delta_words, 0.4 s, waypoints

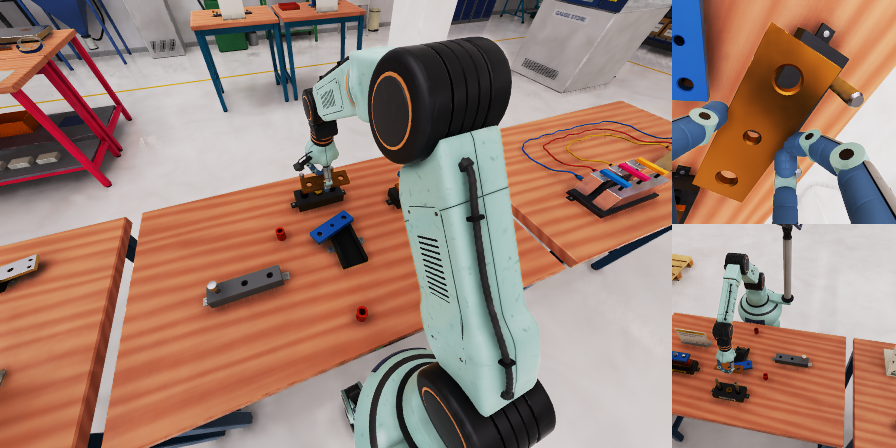R -46 496 595, -7 97 23, -32 -24 92, 30, tips 0 -55 146, 4 5 145, -6 5 145. Base. Head -20 52. Camera 658, 0 78 62, 100 0 0

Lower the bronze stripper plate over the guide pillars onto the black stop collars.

R left 34 up 12 away 68 tipnear 10 ccw 1 tipright 5 open 8t500537491i469479467m532480468 B500500500
